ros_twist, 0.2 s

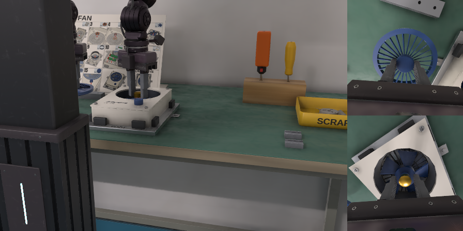R 324 -42 64, 0 0 -100, -42 -91 0, 37. L 324 177 77, 0 0 -100, 18 -98 0, 37. Base. Camera -676 -403 337, 92 24 -31, 25 -97 0

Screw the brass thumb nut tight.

right_twist: {linear: {x: 0.000, y: 0.001, z: 0.002}, angular: {x: 0.00, y: 0.00, z: 2.07}}
right_gripper: {position: 0.037}
left_twist: {linear: {x: 0.000, y: 0.000, z: 0.000}, angular: {x: 0.00, y: 0.00, z: 0.00}}
left_gripper: {position: 0.027}
cmd_vel: {linear: {x: 0.000, y: 0.000}, angular: {z: 0.00}}
